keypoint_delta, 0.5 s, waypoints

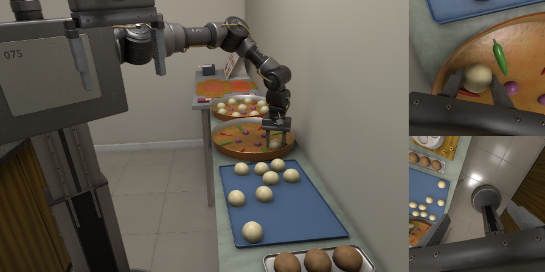R -129 92 435, 0 100 0, -81 0 -59, 110. L 264 548 1029, 0 100 0, -94 0 34, 51. Base. Camera 578, -3 43 90, 100 6 0

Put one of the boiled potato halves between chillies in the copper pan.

R499500500 L499509500487500504514500495 B500500500
